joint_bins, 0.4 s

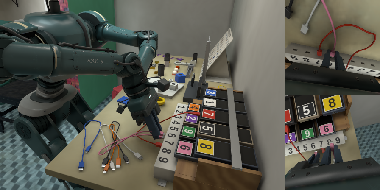R joints 113 51 -118 114 75 -64 67, 504 -223 135, 43 0 -90, 0 -100 0, 11. L joints 86 -8 -103 78 -116 76 -88, 480 -122 42, 42 0 -91, 0 100 0, 15. Torso joints 348. Base. Camera 620 -718 503, -28 85 -45, 95 31 1

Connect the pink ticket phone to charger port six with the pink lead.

128 128 128 127 128 128 128 0 126 127 127 119 129 124 121 1 128 128 128 128
